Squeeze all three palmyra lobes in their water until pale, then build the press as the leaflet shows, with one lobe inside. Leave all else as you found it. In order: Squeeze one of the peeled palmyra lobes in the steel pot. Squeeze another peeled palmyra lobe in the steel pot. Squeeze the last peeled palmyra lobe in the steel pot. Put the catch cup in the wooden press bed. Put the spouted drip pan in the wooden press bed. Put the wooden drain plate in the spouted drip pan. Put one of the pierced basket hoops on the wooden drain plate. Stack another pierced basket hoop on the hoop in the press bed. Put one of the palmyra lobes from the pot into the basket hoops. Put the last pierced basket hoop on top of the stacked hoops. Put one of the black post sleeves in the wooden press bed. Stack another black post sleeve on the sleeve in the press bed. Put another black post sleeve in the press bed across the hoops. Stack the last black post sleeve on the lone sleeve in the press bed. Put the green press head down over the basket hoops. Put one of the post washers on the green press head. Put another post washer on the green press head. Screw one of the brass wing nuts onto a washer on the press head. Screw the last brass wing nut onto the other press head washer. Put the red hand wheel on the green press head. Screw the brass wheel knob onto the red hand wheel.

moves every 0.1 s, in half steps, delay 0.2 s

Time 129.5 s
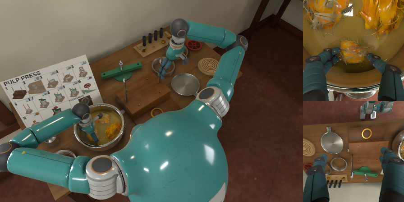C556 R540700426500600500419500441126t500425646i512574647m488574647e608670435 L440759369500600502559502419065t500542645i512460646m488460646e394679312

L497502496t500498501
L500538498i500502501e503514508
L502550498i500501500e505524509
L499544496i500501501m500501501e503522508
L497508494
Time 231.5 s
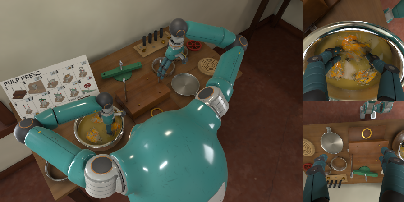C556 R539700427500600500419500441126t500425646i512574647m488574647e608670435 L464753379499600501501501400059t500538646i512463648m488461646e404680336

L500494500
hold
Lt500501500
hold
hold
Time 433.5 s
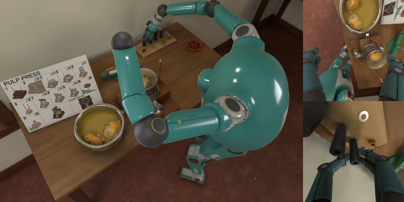C556 R505758548452587494511499401015t500485645i512517647m488516646e604689532 L489682386500600500464500593126t500588637i512413639m488413639e511641316

R500442500m500493498
R500408496t500511495i500490496
R504390486500498500500t500511496m500492498
R506378474499490498500i500490496m500492497e513440506
R509380463501482497500t500511496m500491497e509442504
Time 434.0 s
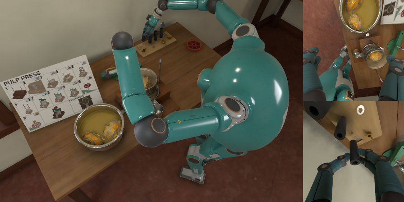C556 R505741547451587494512500401014t500485645i512516646m488516646e607681534 L489682386500600500464500593126t500588637i512413639m488413639e511641316

R508382458502480496500t500512495e503448501
R509384456500480496500e499454498
R511380455501482497500e498456497
R510384453501482497500e492456493
R510382453501480497500e485454490
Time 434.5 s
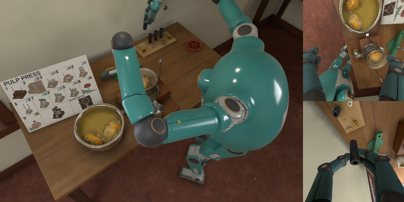C556 R508709536456589488528500404014t500485645i512516646m488516646e608667534 L489682386500600500464500593126t500588637i512413639m488413639e511641316

R511388450500478496500
R514402436500474496500
R518420418501472497500
R522450398499470498500
R525478387499470498500
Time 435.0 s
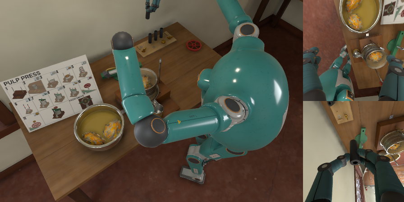C556 R512681520462590480548500412014t500485645i512516646m488516646e604657531 L489682386500600500464500593126t500588637i512413639m488413639e511641316

R525494382499468498500e494496497
R526500379497466499500e491496496
R526502379497466502500e485498495
R527508381497466502500e477500492
R527516381497466502500
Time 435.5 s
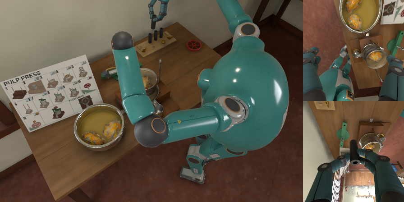C556 R519679488470590468572499430014t500485645i512516646m488516646e601656530 L489682386500600500464500593126t500588637i512413639m488413639e511641316

R524530385495466503500
R521534396495470503500
R518534411495474503500
R515528429497480502500
R511520450497486502500
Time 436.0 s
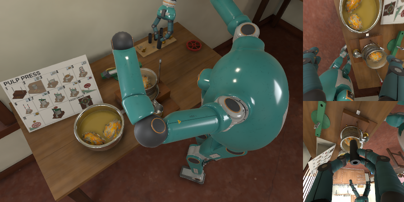C556 R526686458478588458589499454014t500485645i512516646m488516646e593660528 L489682386500600500464500593126t500588637i512413639m488413639e511641316

R506510474498492501500
hold
hold
hold
R498502501501500497500
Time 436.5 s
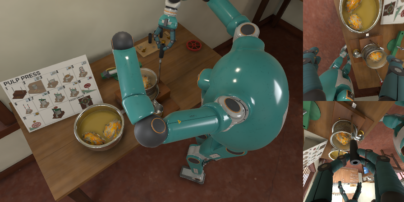C556 R528688451481588456592500460014t500485645i512516646m488516646e590661527 L489682386500600500464500593126t500588637i512413639m488413639e511641316

R496506500504500495500
R496510500508500493500e486490492
R495510499508500493500e485488490
R495510499508500493500
R496510500508500493500
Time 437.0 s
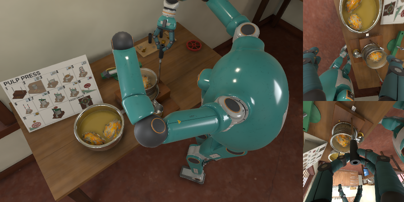C556 R527690452485590459592497460014t500485645i512516646m488516646e587660525 L489682386500600500464500593126t500588637i512413639m488413639e511641316

R496512500506500494500
R497510499
R500510500
R501512502
R501512502
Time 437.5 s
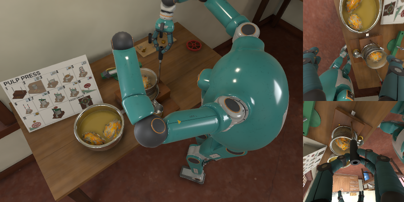C556 R526693452488592463591496460014t500485645i512516646m488516646e585660524 L489682386500600500464500593126t500588637i512413639m488413639e511641316

R500512500
R500510500
hold
hold
hold
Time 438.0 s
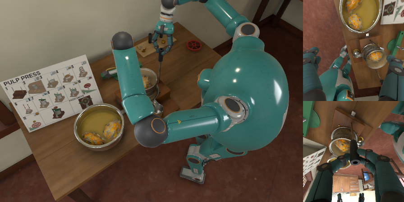C556 R526696452488592463591496460014t500485645i512516646m488516646e585662524 L489682386500600500464500593126t500588637i512413639m488413639e511641316

R500522500
R500546500
R498568501t500511496i500489496
R498576501
R498580501e506534506
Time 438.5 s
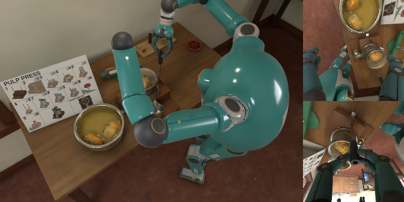C556 R526704452488592463592496460014t500485645i512516646m488516646e585666525 L489682386500600500464500593126t500588637i512413639m488413639e511641316

R499580503e506532506
R499582503e505536504
R499582503m500490496
R499576503
R499574503
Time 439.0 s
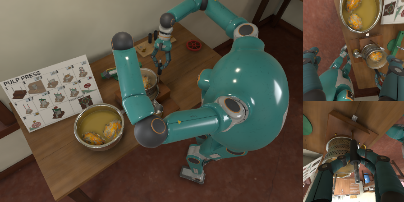C556 R527725451488592463592495460014t500486645i512516646m488517646e586676526 L489682386500600500464500593126t500588637i512413639m488413639e511641316

R498560504
R498544504
R499532503
R499524503
R498514504
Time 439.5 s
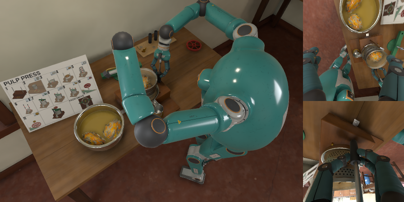C556 R527740451488592462592496460014t500486645i512516646m488517646e587684526 L489682386500600500464500593126t500588637i512413639m488413639e511641316

hold
hold
R500500500500500500500
hold
hold
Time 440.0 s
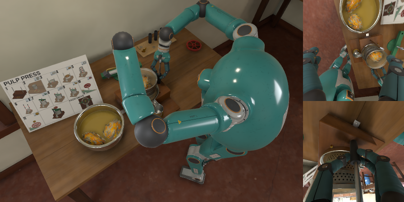C556 R527741451488592462592496460014t500486645i512516646m488516646e587685526 L489682386500600500464500593126t500588637i512413639m488413639e511641316

hold
R500500500
hold
hold
hold
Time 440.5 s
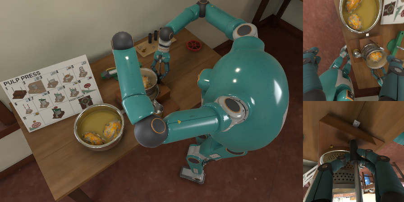C556 R527741451488592462592496460014t500486645i512516646m488516646e587685526 L489682386500600500464500593126t500588637i512413639m488413639e511641316

Rt500507497i500493497m500493497
R498502501t500502499i500498499m500498499
R498502504500502500500t500499500i500501500m500501500
Rt500498500i500502500m500502500
Rt500496500i500503500m500503500
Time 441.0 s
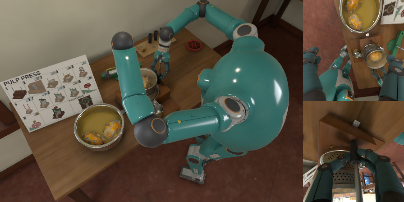C556 R527741451488592462592496460016t500485645i512517646m488518646e587685526 L489682386500600500464500593126t500588637i512413639m488413639e511641316

Rt500494500i500504500m500504500
Rt500488500i500512500m500511500
Rm500512500
Ri500506500m500508500
Rm500501500
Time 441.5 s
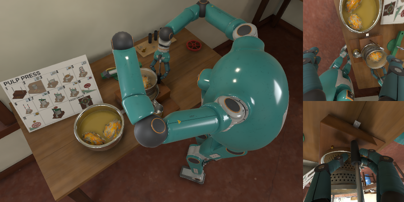C556 R526741452488592462591496460036t500474645i512527646m488527646e587685526 L489682386500600500464500593126t500588637i512413639m488413639e511641316

hold
hold
R501494502
R502480508m500499500
R505464513
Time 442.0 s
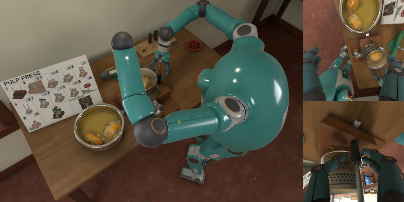C556 R526741452488592462591496460040t500471645i512528646m488529646e587685526 L489682386500600500464500593126t500588637i512413639m488413639e511641316

R506452519
R507448521
R506456519
R505466513
hold
